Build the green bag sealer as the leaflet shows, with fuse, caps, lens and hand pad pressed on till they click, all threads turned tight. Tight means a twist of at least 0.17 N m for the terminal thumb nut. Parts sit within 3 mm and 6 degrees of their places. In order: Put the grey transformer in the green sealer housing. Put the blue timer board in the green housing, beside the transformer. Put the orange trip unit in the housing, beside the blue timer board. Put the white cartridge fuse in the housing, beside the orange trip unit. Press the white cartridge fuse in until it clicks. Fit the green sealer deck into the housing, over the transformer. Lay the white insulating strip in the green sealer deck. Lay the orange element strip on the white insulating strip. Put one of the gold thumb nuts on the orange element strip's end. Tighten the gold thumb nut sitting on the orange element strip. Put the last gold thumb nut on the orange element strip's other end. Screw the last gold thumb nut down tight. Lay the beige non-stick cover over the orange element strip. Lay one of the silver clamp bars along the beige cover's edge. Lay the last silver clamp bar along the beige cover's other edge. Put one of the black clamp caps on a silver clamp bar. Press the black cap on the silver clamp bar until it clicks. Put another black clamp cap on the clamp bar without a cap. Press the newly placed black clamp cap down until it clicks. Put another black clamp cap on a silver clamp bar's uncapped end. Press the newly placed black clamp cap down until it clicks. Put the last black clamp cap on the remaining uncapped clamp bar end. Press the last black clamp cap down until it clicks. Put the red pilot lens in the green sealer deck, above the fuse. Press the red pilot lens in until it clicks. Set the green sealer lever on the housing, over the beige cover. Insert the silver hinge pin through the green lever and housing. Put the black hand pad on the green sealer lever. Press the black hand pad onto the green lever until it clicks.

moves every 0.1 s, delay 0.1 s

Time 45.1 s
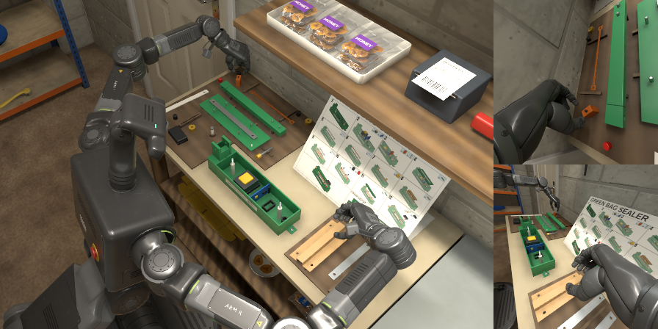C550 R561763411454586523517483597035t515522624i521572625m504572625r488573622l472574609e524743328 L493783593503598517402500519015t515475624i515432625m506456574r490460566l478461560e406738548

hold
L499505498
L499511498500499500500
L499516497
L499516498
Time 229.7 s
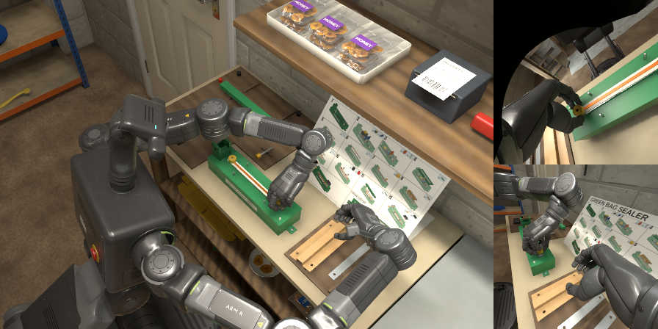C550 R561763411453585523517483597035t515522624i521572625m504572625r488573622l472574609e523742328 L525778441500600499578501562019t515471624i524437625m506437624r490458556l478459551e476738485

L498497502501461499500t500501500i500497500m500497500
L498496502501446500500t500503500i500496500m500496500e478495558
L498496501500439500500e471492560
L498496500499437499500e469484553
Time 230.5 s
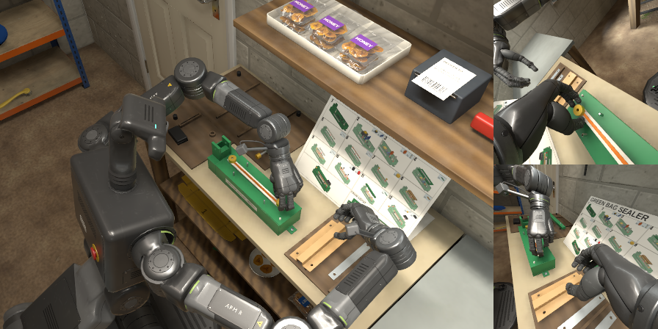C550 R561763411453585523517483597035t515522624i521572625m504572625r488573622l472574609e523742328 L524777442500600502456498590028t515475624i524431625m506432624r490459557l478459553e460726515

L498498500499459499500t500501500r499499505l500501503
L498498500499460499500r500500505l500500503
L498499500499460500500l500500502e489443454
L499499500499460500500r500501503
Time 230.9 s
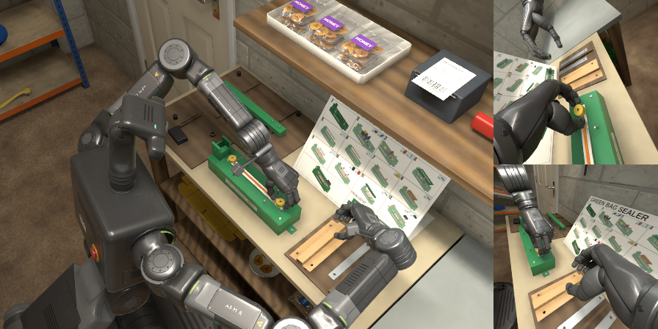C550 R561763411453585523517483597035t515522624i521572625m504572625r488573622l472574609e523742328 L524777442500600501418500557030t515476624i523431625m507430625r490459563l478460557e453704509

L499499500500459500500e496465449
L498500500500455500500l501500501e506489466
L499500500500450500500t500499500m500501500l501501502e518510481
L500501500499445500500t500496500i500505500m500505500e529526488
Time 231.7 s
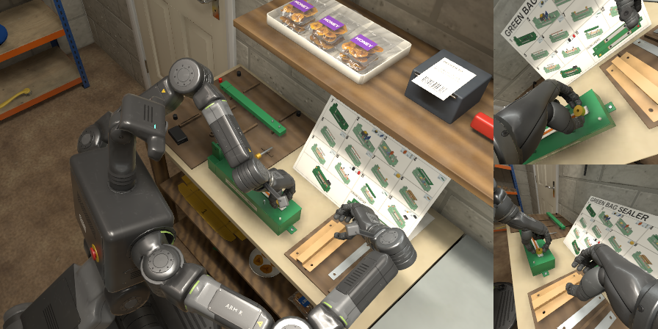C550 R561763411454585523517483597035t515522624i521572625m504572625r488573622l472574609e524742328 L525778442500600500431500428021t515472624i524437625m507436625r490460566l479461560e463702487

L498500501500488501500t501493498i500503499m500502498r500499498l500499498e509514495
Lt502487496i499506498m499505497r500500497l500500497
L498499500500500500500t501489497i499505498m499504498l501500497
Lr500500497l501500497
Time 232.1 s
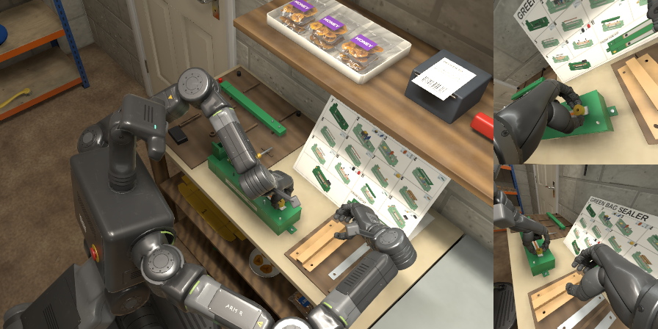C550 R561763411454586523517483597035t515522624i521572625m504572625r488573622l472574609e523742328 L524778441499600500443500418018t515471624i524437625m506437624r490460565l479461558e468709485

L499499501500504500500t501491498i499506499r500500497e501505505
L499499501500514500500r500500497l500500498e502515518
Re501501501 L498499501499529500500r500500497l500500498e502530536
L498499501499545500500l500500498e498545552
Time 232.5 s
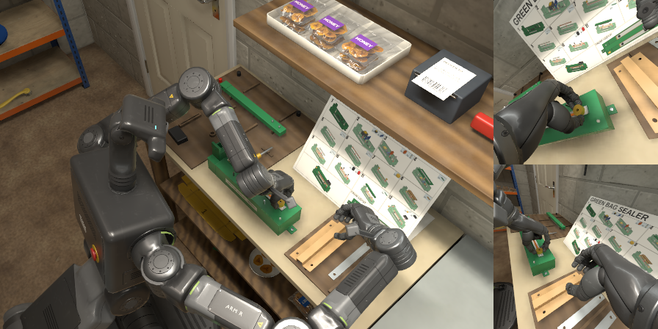C550 R561763411454585523517483597035t515522624i521572625m504572625r488573622l472574609e524742328 L524778441499600500433500426018t515470624i524437625m506438624r490460561l479461555e468711488

L499500501499556500500t500490497i499507498r500499497l500499498
L499500501500561500500t500488497m500504499l500499498
L498499500500561499500t500486496i499508497m500505499
L498500500500555499500r500499499l500499499e481513532
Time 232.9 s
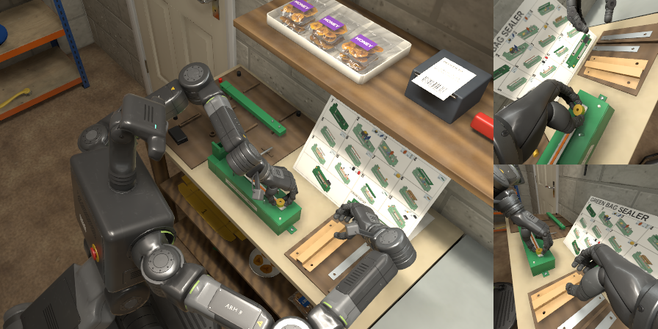C550 R561763411454586523517483597035t515522624i521572625m504572625r488573622l472574609e523742328 L524779442499600500400499493017t516470624i524437626m506438624r490459558l479460552e464725509

L498500500500551500500i498509497l500499499e484501521
L498499500500547500500t500487496r500499499
L499499500499545500500
L499500501499545501500
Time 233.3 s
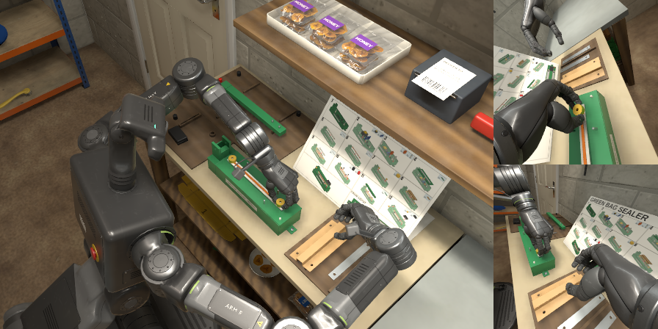C550 R561763411454585523517483597035t515522624i521572625m504572625r488573622l472574609e523742328 L524779442500600501419499559017t515469624i523437625m506438625r490459557l478459551e458729519

L499500501499547501500r499499499
L498500500500549500500
L498500500500551500500e521519474
L498500500500556500500
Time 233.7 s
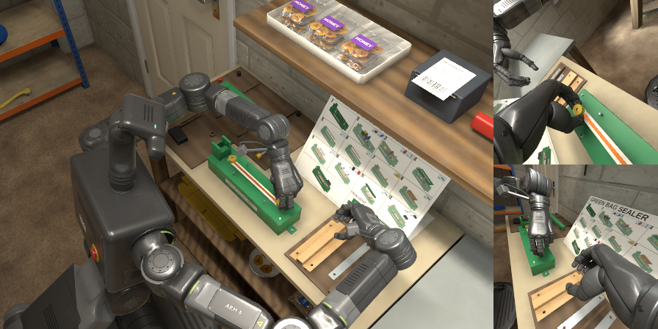C550 R561763411454585523517483597035t515522624i521572625m504572625r488573622l472574609e523742328 L525779442500600500471500596017t515469624i523437625m506438625r490458556l478459551e461741517

L498500500500561500500e530500449
L498500500501564500500e529484439
L498499500501560500500t500492498i500506498m500504499e525477434
L498499500501548500500t500498500i500501500m500501500
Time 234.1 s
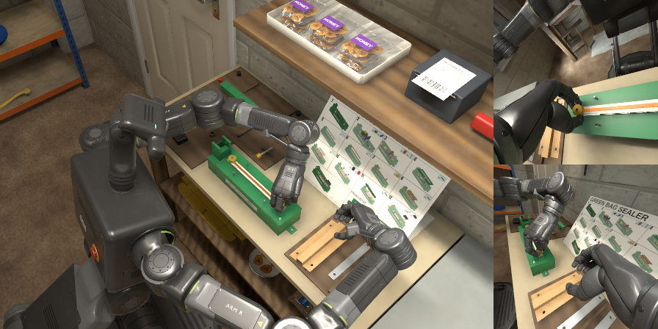C550 R561763411454585523517483597035t515522624i521572625m504572625r488573622l472574609e523742328 L525779441501600500551500586017t514470624i523437625m506438625r490458556l478459551e472741499

L498499501501531500500t501500500i500499500m500499500
L497499502501503500500t500501500i500498500m500498500
L498498502501478500500i500497500m500497500e492498524
L498497502501456499500t500501499i500496500m500497500
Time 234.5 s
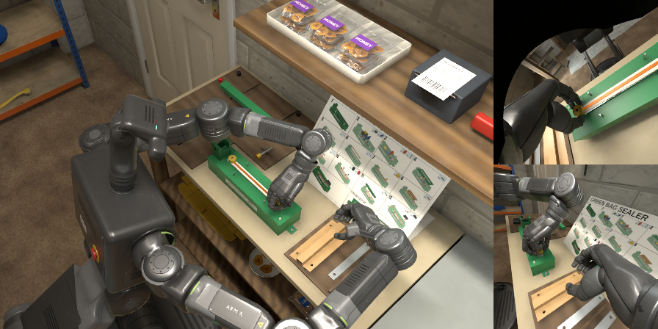C550 R561763411454585523517483597035t515522624i521572625m504572625r488573622l472574609e523742328 L525779442500600500573500568021t514472624i523436625m506436625r490458556l478459551e476738485

L499495501501443499500t500503499i500495500m500496500e476494559
L498496500500437500500t500503500m500497500e470490559
L499496500499438500500e468480549
L498497499499442499500m500498500r500502503l501502502e470471536
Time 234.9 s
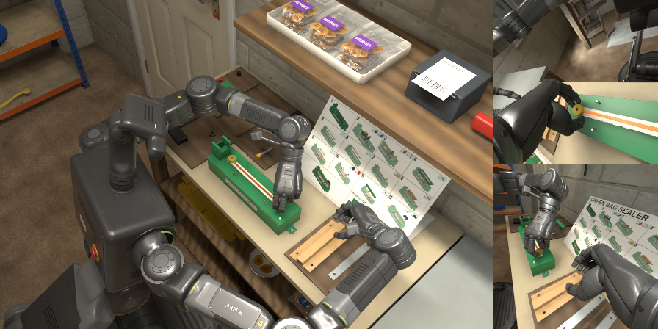C550 R561763411454585523517483597035t515522624i521572625m504572625r488573622l472574609e523742328 L524778442500600502506498600028t514475624i523431625m506432625r490458556l478459551e468735506

L499497499499447499500t501501500r500502506l501502505e474458520
L498498499499452499500r500502506l501502505
L499498500499456499500m501500500r500500503
L498498500499459499500r500500502l500500502e486445479
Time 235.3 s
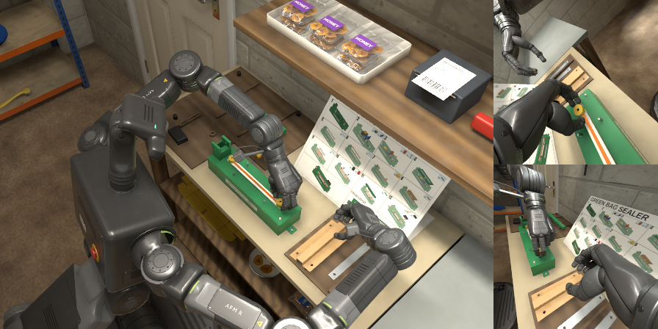C550 R561763411453585523517483597035t515522624i521572625m504572625r488573622l472574609e523742328 L524778442499600501439499579030t515476624i523431625m506430625r490460562l479461556e457720516

L498498500500460499500r500500502l500500502
L498499500500460500500
L499499500500460500500r500500502l501500502
L499500500499457500500r500500502e503481466
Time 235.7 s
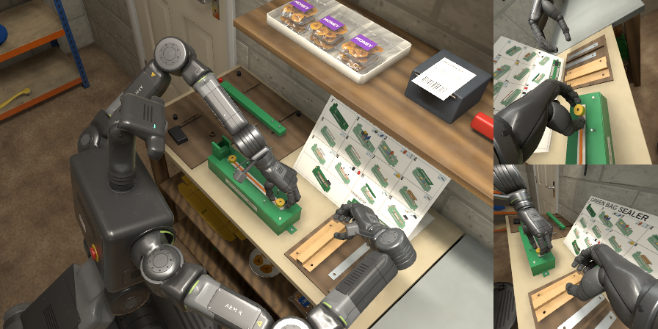C550 R561763411454585523517483597035t515522624i521572625m504572625r488573622l472574609e523742328 L524778442499600501406499535030t515476624i523431625m507430625r490460564l478461558e452698504

L499500500499451500500r500500502e515505480
L499501500499445499500t500498500i500503500m500504500l500500501e528526488
L500501500500440499500t500492500i500504500m500505500e536538485
L499501499500441500500t500491500i500504500m500505500e539547482
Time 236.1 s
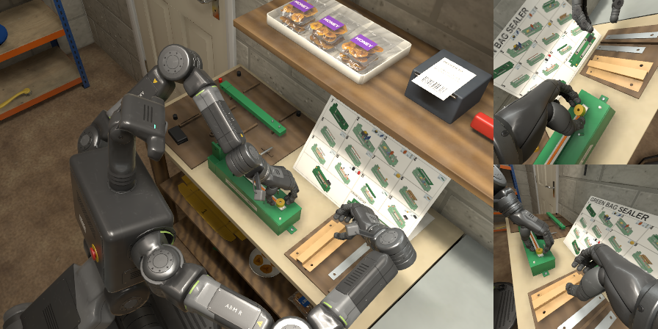C550 R561763411453585523517483597035t515522624i521572625m504572625r488573622l472574609e524742328 L524778442500600500406500467027t515475624i523432625m507432625r490460566l479461559e456696494

L498501499500451500500t500497500i500504500m500505500e534547483
L498500500500469501500t501503500i500504500m500505500e525543492
L498500501500496501500i500504500e513537510
L498501501500522501500t501495499i500501499m500501499e502529527
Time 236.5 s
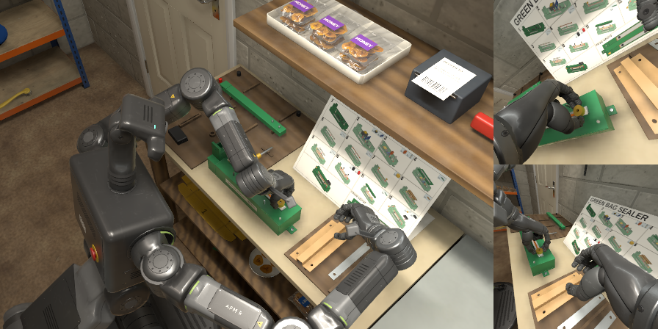C550 R561763411454585523517483597035t515522624i521572625m504572625r488573622l472574609e523742328 L525778441500600500438500421021t514473624i524437625m507437626r490460566l479461560e469713489

L497501501500544501500t501488498i500503499m499504498r500500498l500499498e493528542
L498499500500556500500t502484496i499504498m499505497r500500497l501500497
L498499500499562500500t501490498m500504499l501499497
L499499500499561500500t500490497i499507498m500505498r500500497l501499497
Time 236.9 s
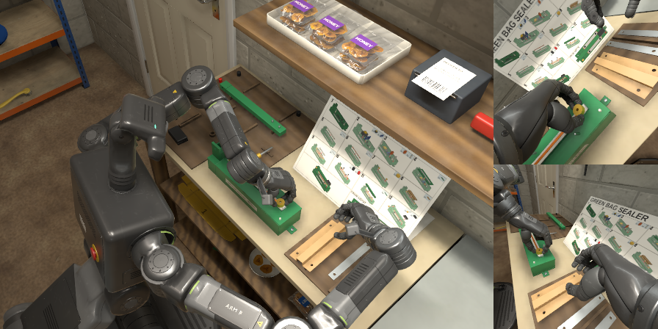C550 R561763411454586523517483597035t515522624i521572625m504572625r488573622l472574609e523742328 L524779442499600501408499462017t515469624i524437625m506439625r490460564l478461558e467724504

L499499500499555500500t500489497i499508498r500500497e480509532
L498499500499550500500t500488496m500506497l500500498e483499522
L498499500499547500500r500500497l500500498
L498499500499546500500l500500498
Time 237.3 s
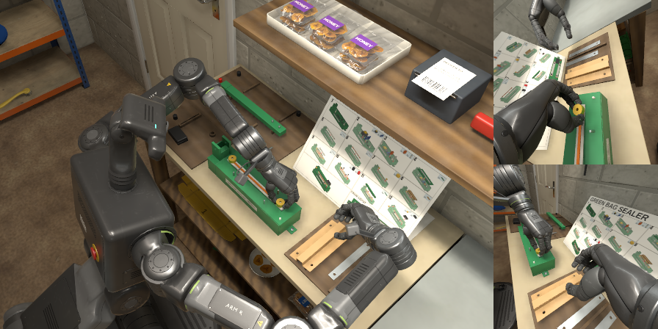C550 R561763411453585523517483597035t515522624i521572625m504572625r488573622l472574609e523742328 L525779442499600501407499537016t515469624i524436625m506439625r490460561l479460555e459728517

L498499500499545500500r500499497l500499498
L498499500500546500500
L498499500500548500500e516525483
L498499500500552500500t500489497i499509497r500499498l500499498
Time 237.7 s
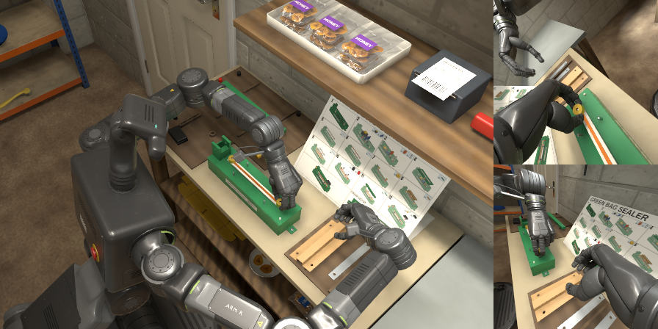C550 R561763411454585523517483597035t515522624i521572625m504572625r488573622l472574609e523742328 L525779442500600501455499589016t515468623i524436625m506438625r490459558l478459552e460738519

L498499500500557500500
L497500500500561500500e530501450
L497500500500563501500r500498499e529481440
L497499501500560500500t501492498i499505499m500504499r500499500e526473435
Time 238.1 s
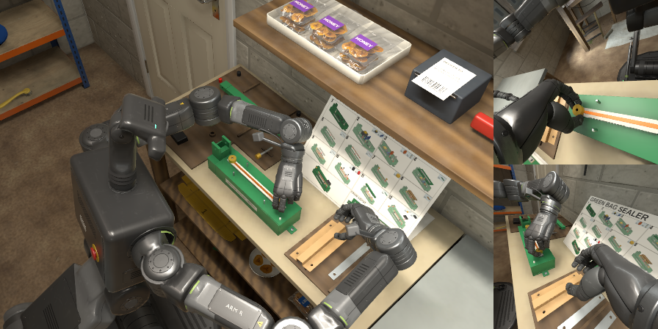C550 R561763411453585523517483597035t515522624i521572625m504572625r488573622l472574609e523742328 L525779441500600500531500595016t513469624i524437625m506439624r490458556l478458551e469744505

L498498501500549500500t501498500i500501500m500501500r500500501
L498498501500535499500t501500500i500499500m500499500r500501500
L497499502501518500500t500501500i500498500m500498500r500501500
Lt500501500i500497500m500497500
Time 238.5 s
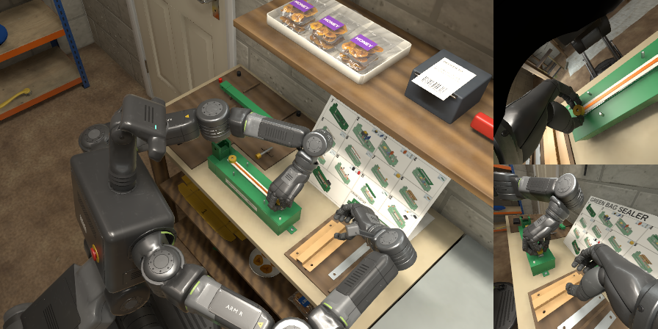C550 R561763411454585523517483597035t515522624i521572625m504572625r488573622l472574609e523742328 L525779441500600499578500562018t514471624i524437625m506438625r490458556l478458551e476737484

Lt500502500i500497500m500497500
Lt500503500i500497500m500496500
hold
Lm500497500r500500501l500500501
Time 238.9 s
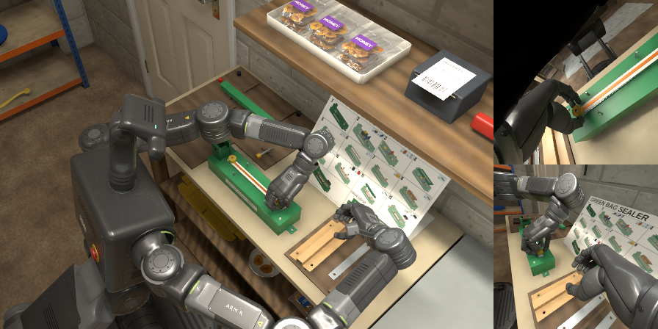C550 R561763411454586523517483597035t515522624i521572625m504572625r488573622l472574609e523742328 L525779442500600500582500558025t514474624i524433625m506433625r490459556l478458551e477737481

L499499500500490499500t501501500i500499500r500501504l501502503e498498509
L499498500500478499500t501501500i500499500l501502505
L498497501500461499500i500498500m500499500r500501506l501503504e487498546
L498496501499447500500t501501500l500501505
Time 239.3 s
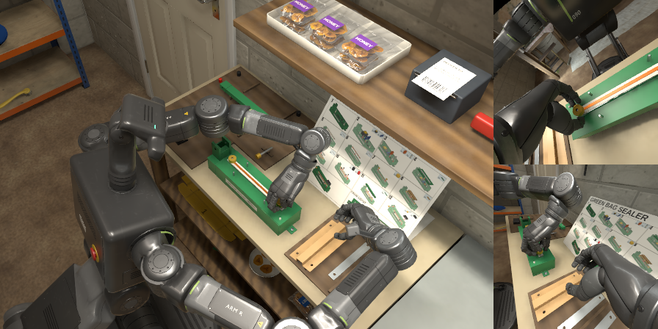C550 R561763411454585523517483597035t515522624i521572625m504572625r488573622l472574609e523741328 L525779441501600501568499573028t514475624i524431625m506431625r491460560l479460554e476736486

L498495502499439500500r500500504e472491561
L498496501499437499500l500499503e468481554
L497497500499440499500t500501500r500500502l500500502e469473541
L498498499499444499500e472462525
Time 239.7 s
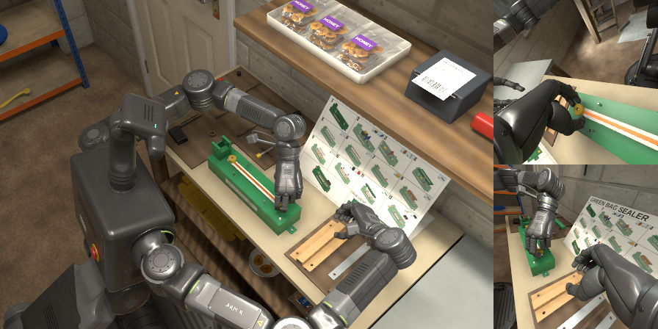C550 R561763411454585523517483597035t515522624i521572625m504572625r488573622l472574609e523742328 L525778442500600502504498600030t515475624i524430625m506431625r491460564l478461558e465732509

L499498499499449499500e476449508
L498498500499454499500
L498498500499457500500
L498498499499460500500e487438460
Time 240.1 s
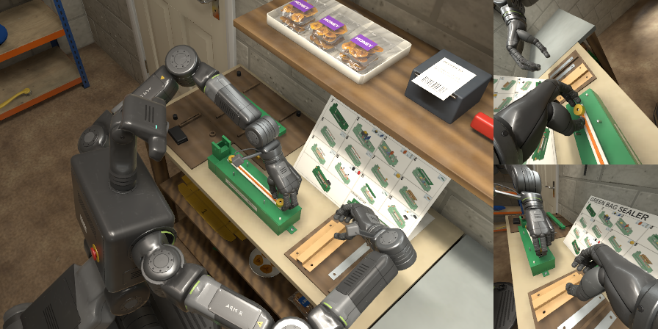C550 R561763411453585523517483597035t515522624i521572625m504572625r488573622l472574609e523742328 L525778442500600501437499577031t515476624i524430625m506430625r491460565l478461560e455714514

L498499499500461500500
L499498500500461500500e490450441
L499499501499461500500e496472454
L499500501499456499500e505492471
